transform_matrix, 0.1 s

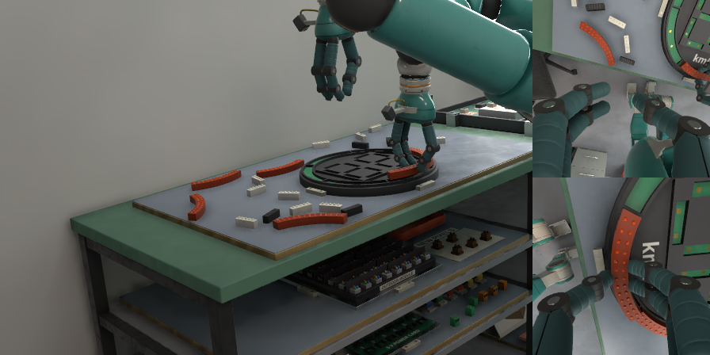R 430 15 62, 5 -2 -100, 97 -23 5, 13, tips 0 -16 145, 12 14 147, -12 14 147. L 451 236 251, 0 0 -100, 0 -100 0, 24, tips 0 21 145, 12 -20 146, -12 -20 146. Base. Camera -251 1291 463, 62 -74 -27, -78 -62 -9
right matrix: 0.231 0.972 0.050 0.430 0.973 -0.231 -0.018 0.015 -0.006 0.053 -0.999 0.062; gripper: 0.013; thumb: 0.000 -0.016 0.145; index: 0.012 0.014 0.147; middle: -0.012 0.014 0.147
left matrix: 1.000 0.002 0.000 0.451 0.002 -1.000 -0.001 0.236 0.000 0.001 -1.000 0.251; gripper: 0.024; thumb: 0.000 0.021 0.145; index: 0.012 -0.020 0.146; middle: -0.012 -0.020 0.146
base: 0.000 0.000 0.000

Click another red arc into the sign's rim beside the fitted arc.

right matrix: 0.231 0.972 0.051 0.430 0.973 -0.230 -0.018 0.015 -0.006 0.054 -0.999 0.056; gripper: 0.000; thumb: 0.000 0.000 0.139; index: 0.012 0.001 0.142; middle: -0.012 0.002 0.142
left matrix: 1.000 0.002 0.000 0.450 0.002 -1.000 -0.001 0.236 0.000 0.001 -1.000 0.251; gripper: 0.023
